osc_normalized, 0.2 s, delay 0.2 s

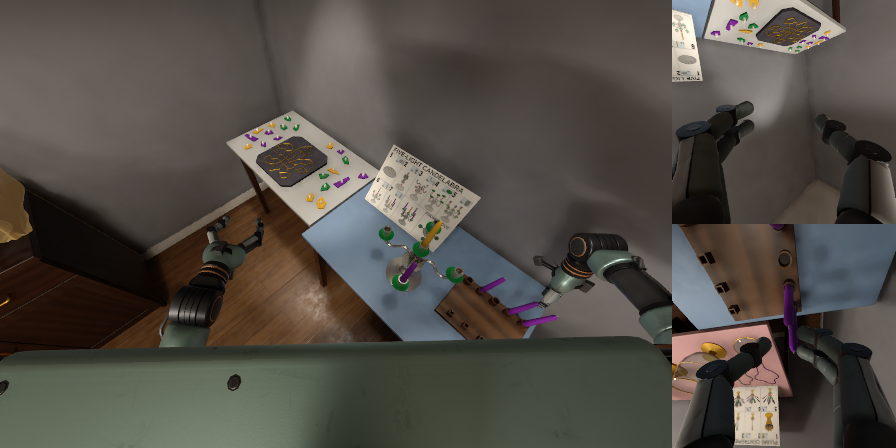R 279 -647 985, -27 -12 -95, 55 -83 -5, 28, tips 0 -23 146, 12 22 147, -12 22 146. L 451 242 1177, 96 -8 -25, 13 98 17, 68, tips 0 43 146, 12 -41 147, -12 -42 147. Base. Camera 121 -4 1683, 54 -1 -84, -2 -100 0

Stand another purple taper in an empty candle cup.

[-0.004, -0.005, 0.002, -0.007, -0.013, -0.032, 0.56, 0.000, 0.000, 0.000, 0.000, 0.000, 0.000, 0.000, 0.000, 0.000, 0.000, 0.000, 0.000, 0.000, 0.000, 0.000, -0.08, 0.000, 0.000, 0.000, 0.000, 0.000, 0.000, 0.000, 0.000, 0.000, 0.000, 0.000, 0.000]
